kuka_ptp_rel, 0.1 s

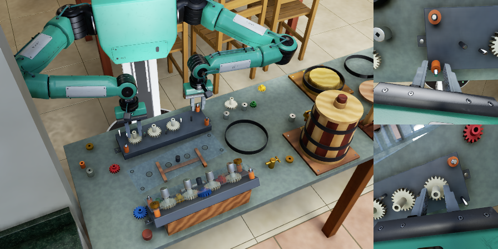R joints 92 32 -102 122 -104 80 -91, 482 -79 64, 17 1 -98, 4 -100 0, 31. L joints 69 53 -79 137 76 -95 83, 382 193 52, 0 0 -100, 0 -100 0, 31. Torso joints 585. Base. Camera 1423 -75 1092, -67 14 -73, 21 98 -1

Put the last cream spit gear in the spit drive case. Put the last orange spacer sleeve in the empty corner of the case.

R: PTP_REL {A1 0.65, A2 0.11, A3 0.47, A4 0.17, A5 0.89, A6 0.39, A7 -0.14}
L: PTP_REL {A1 0.58, A2 -0.08, A3 0.55, A4 0.20, A5 0.99, A6 -0.51, A7 0.24}
